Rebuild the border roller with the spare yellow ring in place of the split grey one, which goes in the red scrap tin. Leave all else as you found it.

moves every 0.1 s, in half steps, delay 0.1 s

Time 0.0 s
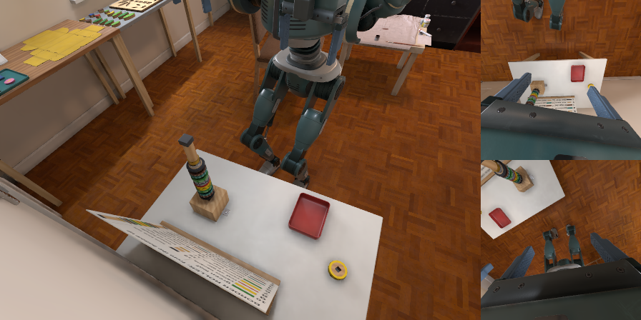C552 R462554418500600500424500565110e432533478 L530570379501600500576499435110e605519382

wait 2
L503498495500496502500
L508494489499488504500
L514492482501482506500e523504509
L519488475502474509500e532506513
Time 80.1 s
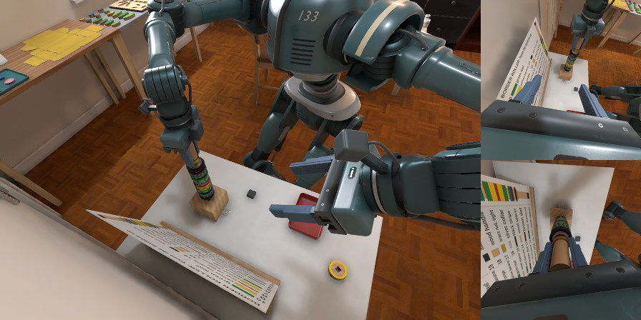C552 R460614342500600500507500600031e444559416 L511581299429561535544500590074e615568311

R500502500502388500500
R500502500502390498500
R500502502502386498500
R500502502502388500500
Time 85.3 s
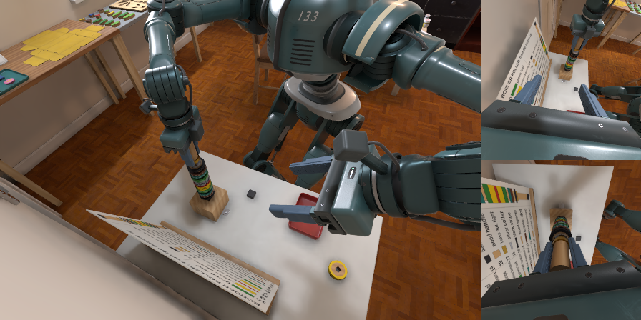C552 R460614342500600500509500600030e444558416 L511581299429561535544500590074e615568311

R500500502502388500500
R500500500502388500500
R500500500500388500500
R500500500500386498500
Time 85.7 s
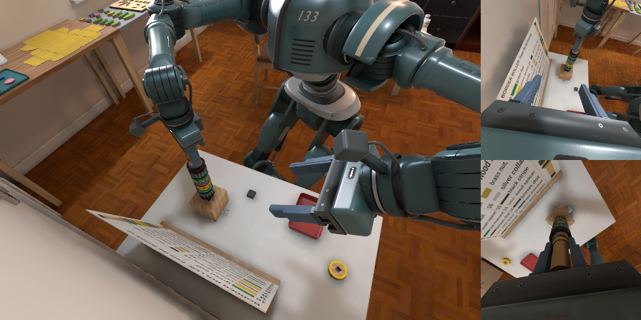C552 R460614342500600500432500574030e444560416 L511581299429561535544500590074e615568311

R500498500500396498500
R500492500500434500500
R500486500500476502500
R500482500
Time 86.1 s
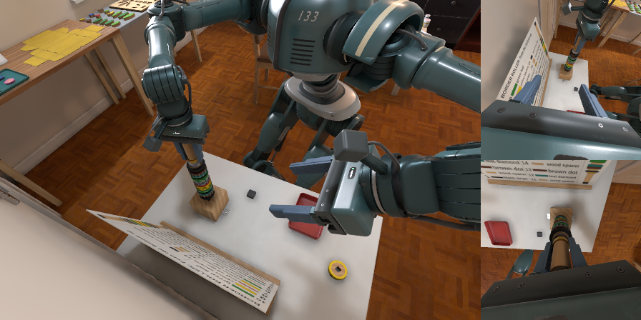C552 R460614342501600500401501513030e444561416 L511581299429561535544500590074e615568312

R500484500
R500490500
R500496500
hold
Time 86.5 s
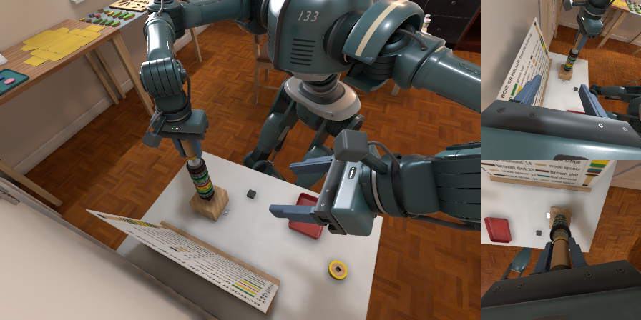C552 R460611342500600500401500511030e444559416 L511581299429561535544500590074e615568311

hold
hold
R500486500
R500468500
R500440500
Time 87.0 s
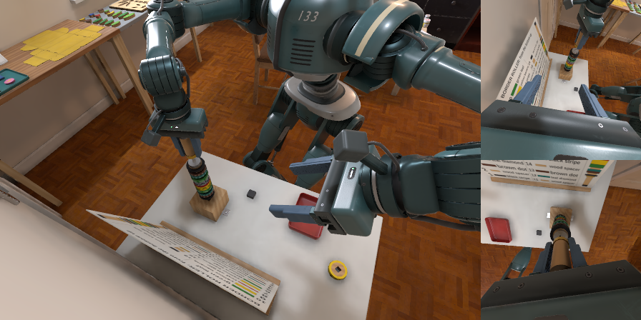C552 R460609342500600500401500511030e444559416 L511581299429561535544500590074e615568311

R500420500
R498414502500502500500
R494428507500508498500
R482450521500526500500
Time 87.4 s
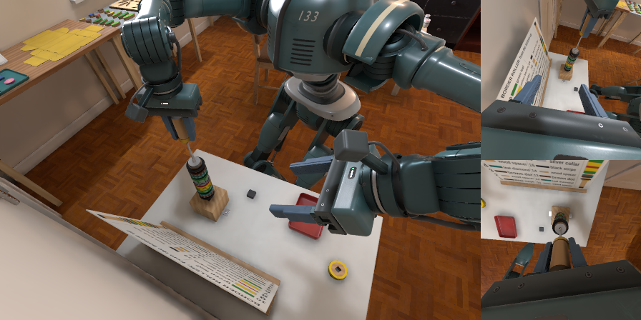C552 R460593342500600500401500512030e446551415 L511581299429561535544500590074e615568311

R469478534500544500500e477480534
R464510548500558500500e464492548
R464538556500568500500
R470566557500570500500
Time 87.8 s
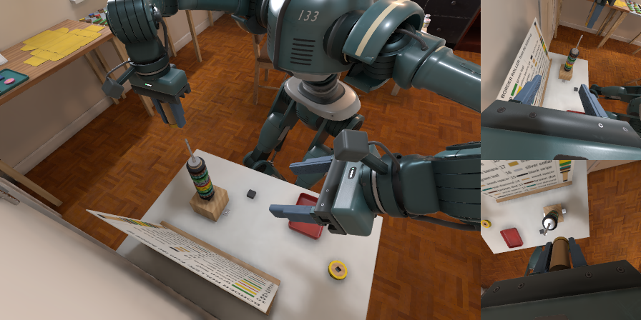C552 R454590351500600500411500546030e442547422 L511581299429561535544500590074e615568312

R477584554500568500500
R486596548500562498500
R491602543500558498500
R494606540500554500500
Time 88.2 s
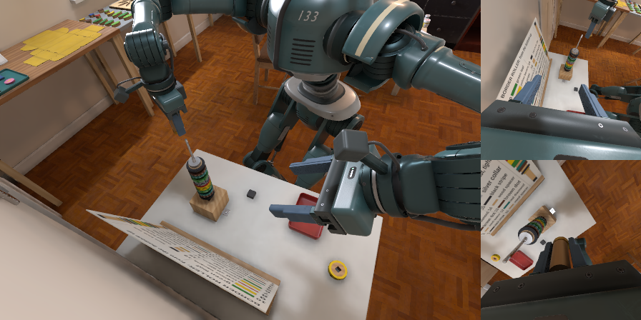C552 R449609362500600500443500582030e433554434 L511581299429561535544500590074e615568311

R496606538500552500500
R499606535500550500500
R502604533500548500500
R502606531500546500500
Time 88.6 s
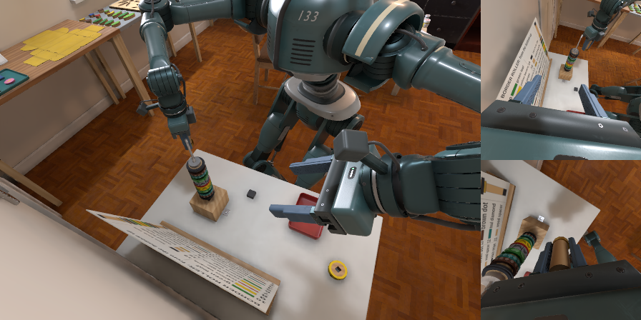C552 R449632369500600500477500597030e429565441 L511581299429561535544500590074e615568311

R502608531500548500500e498548512
R502606529500548500500e500546510 Le500500500
R502604529500548502500
R502602529500548502500
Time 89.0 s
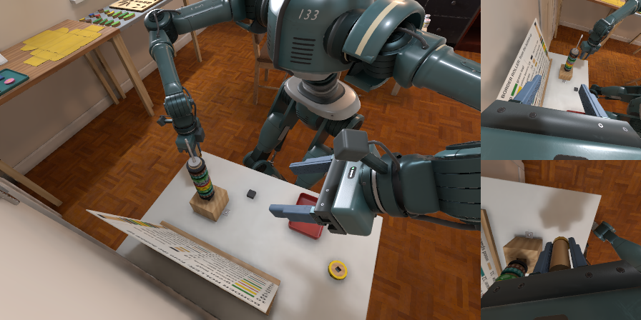C552 R449655376501600500513500599030e428575444 L511582299429561535544500590074e615567312

R501594525500546500500
R500584520500534500500
R502570513500522500500
R501548504
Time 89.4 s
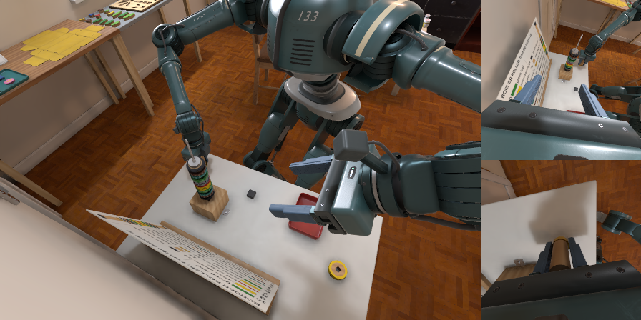C552 R449675380500600500541499591030e429587446 L511581299429561535544500590074e615568311

R500528500
R500510500
hold
R500504500500500500500
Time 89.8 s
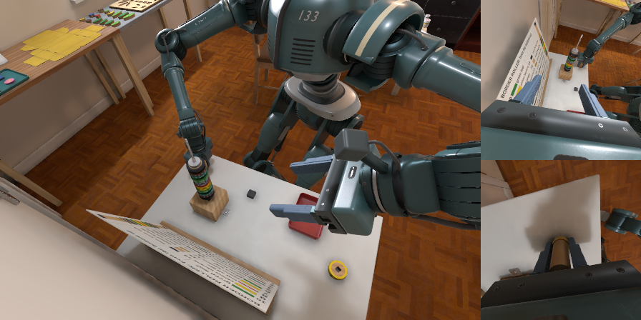C552 R449679381500600500544500590030e430590445 L512581299429561535544500590074e615568311

hold
R500504500500500500540
R500502500500500500540
R500498500500500500538
hold
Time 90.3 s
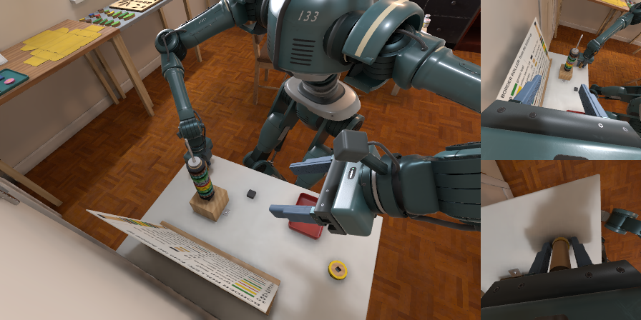C552 R449680381500600500544500590045e430591445 L511582299429561535544500590074e615568311

R500496500
R500486500
R500470500
R500444500
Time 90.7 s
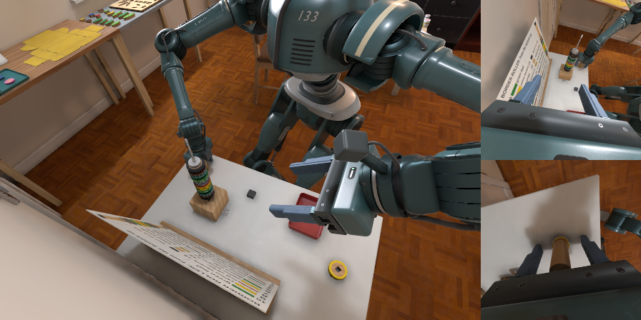C552 R449678381500600500544500590074e430590445 L511581299429561535544500590074e615568311

R498424500500502500500
R498420498498506498500
R497432495499512496500
R496448491496528491500
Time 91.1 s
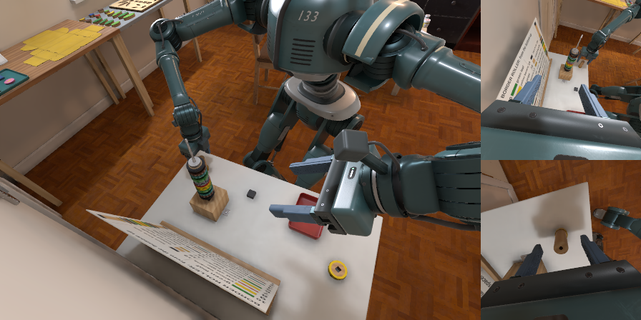C552 R449664381501600499545500589074e428583448 L511581299429561535544500590074e615568311

R493462486493544486500
R489466482490562480500e494494527
R489462475489576473500e494496527
R489464473493582466500e496504530
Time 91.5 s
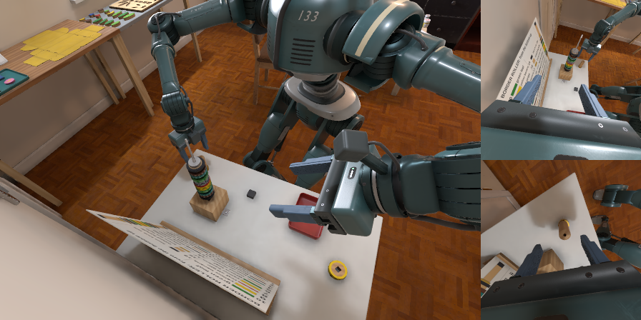C552 R447654378510599493571498571074e426580453 L511581299429561535544500590074e615568312

R489466471495584462500e497508526
R494468470498580459500
R494470470501578455500
R496474471504576452500
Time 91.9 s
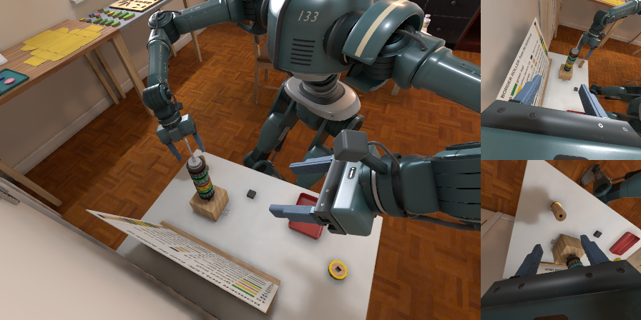C552 R446647372527594478595477519074e426581458 L511581299429561535544500590074e615568311

R498478471506572448500
R500478469510570443500
R504480470512566439500
R506482471517562438500
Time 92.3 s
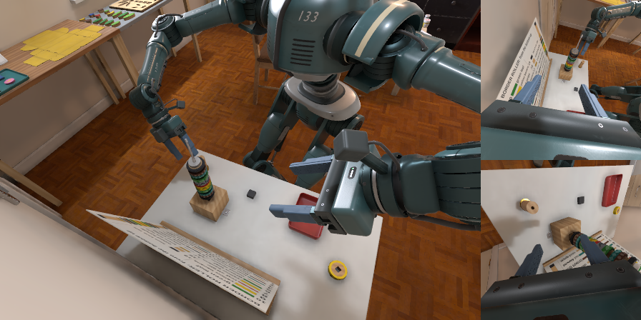C552 R445641365546581462575442468074e426585460 L511581299429561535544500590074e615568311

R506482471519558435500
R508482469520554431500
R510484471522550429500
R511486474525542426500
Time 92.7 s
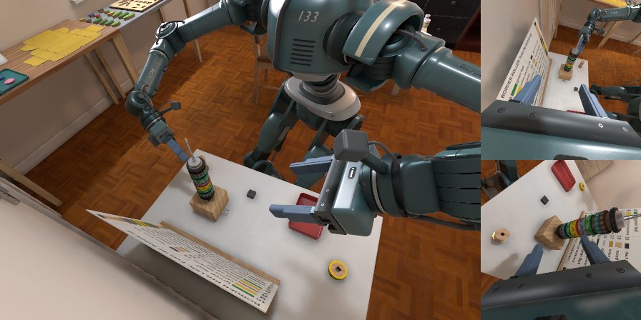C552 R446637359561560448519426436074e428591460 L511581299429561535544500590074e615568311

R514484472528538422500
R515484475528532420500
R515484476528526420500
R518486479528518420500
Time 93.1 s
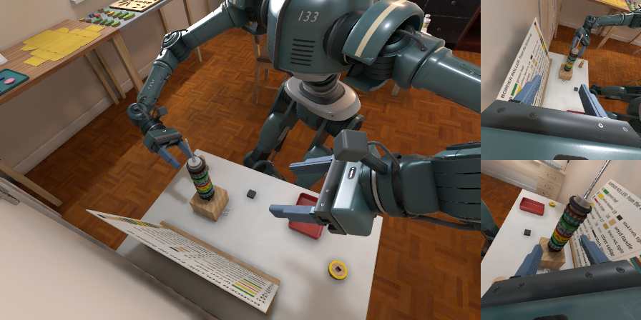C552 R449634353572533439460447425074e431599457 L511581299429561535544500590074e615568311

R518484479528512424500
R515488485522508439500
R510492490514504460500
R505496495506502479500
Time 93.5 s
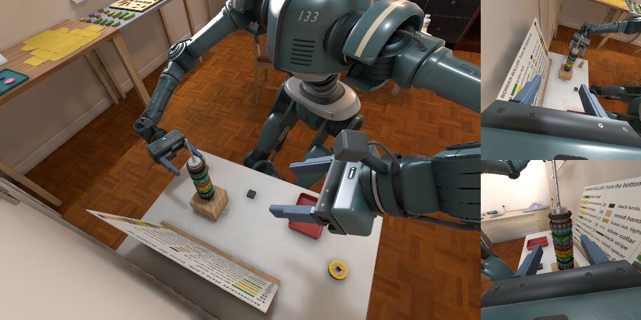C552 R452631349576505435435492424074e435606453 L511581299429561535544500590074e615568311

hold
hold
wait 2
R507500493
R515500485
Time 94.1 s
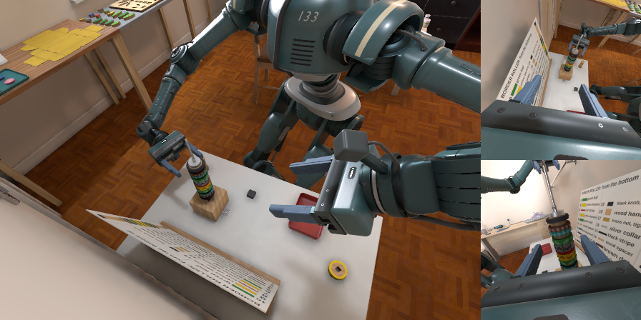C552 R453630349575499434434500425074e436608452 L511581299429561535544500590074e615568311

R527498475
R537498467e505496476
R540498461500500502500e507496473
R540498461
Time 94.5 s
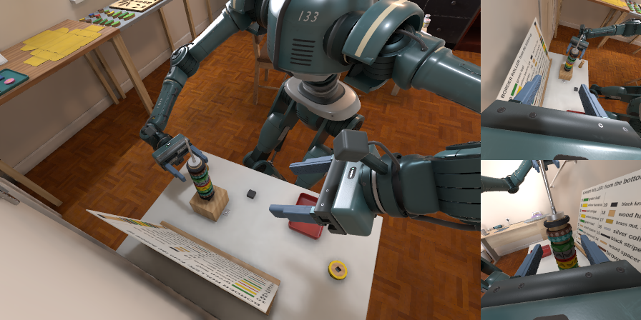C552 R458630344576500435435500424074e437608449 L511581299429561535544500590074e615568311

R530500471
R522500482
R510500492
hold
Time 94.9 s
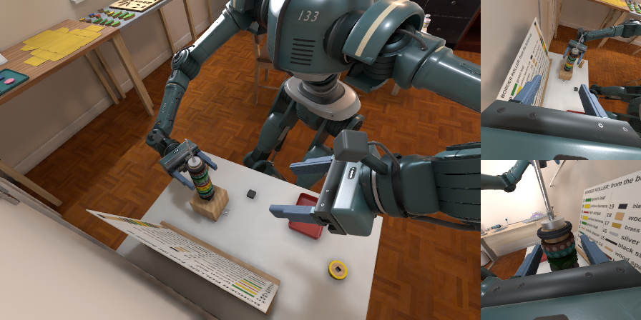C552 R465630337576500434434500424074e439608444 L511581299429561535544500590074e615568311

hold
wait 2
R500498500500500500467
R498498498
hold
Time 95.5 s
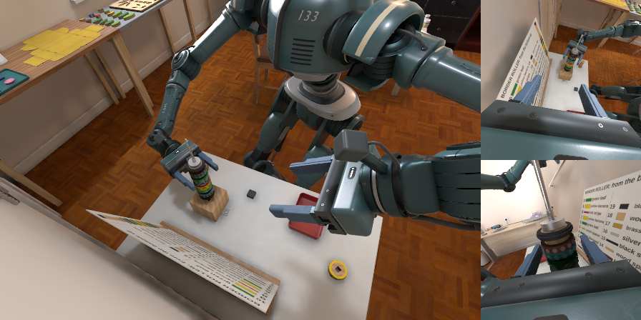C552 R465630337576500434434500424071e439608444 L511581299429561535544500590074e615568312

hold
hold
hold
hold
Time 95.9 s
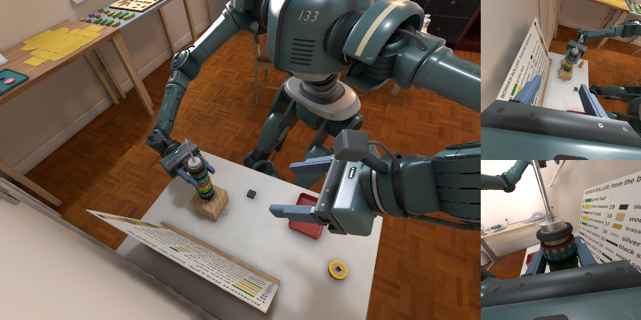C552 R465629337576500435435500424049e439608443 L511581299429561535544500590074e615568312

hold
R500500500500500500490
hold
R500496500
R500490500
R500478500 L495504503
R500468500 L488512510500502500500
R500454500 L473528523500504498500
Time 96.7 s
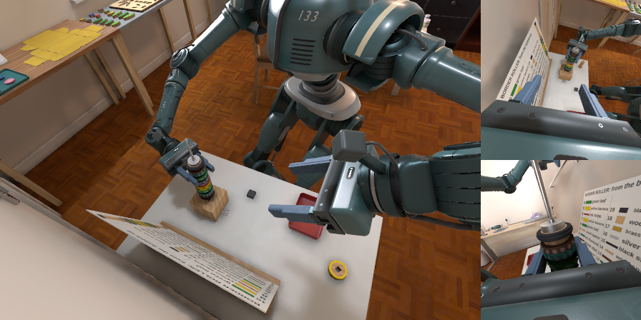C552 R465626337576500434434500424049e438607444 L511582299429561535544500590074e615568311

R500440500 L458544536500508500500
R500426498 L443556548500510500500
R500416498 L436566554500510500500
R500412500 L432570556500510500500
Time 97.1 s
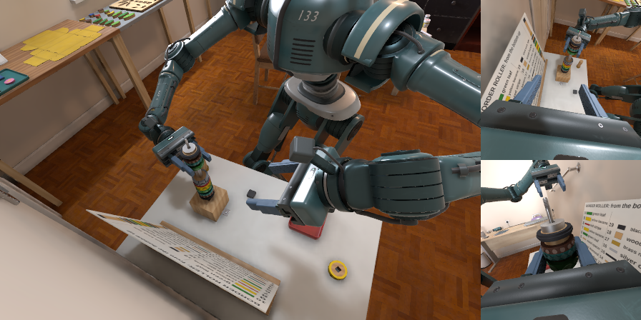C552 R465613337576500435435500424049e434602446 L501592308432562539549500587074e610571308

R500414500 L432570556500512500500
R500418500 L432568556500512500500
R500424500 L434568556500510500500
R498436502 L433570558500510500500
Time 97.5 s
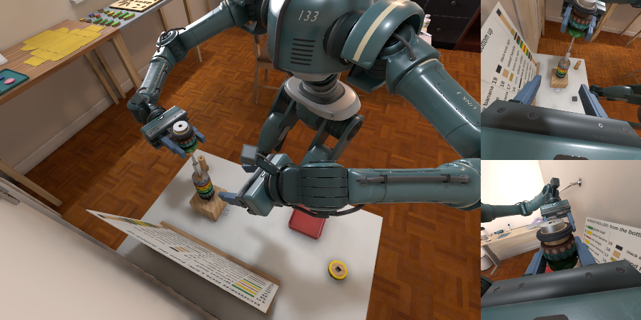C552 R465595337576500435435500424049e430593448 L486607320436562545557499582074e597580304

R494454507 L433570558500510500500e430540492
R490470520 L434566554500510502500
R485484536 L439560549500508502500
R475490552 L453550541500506500500
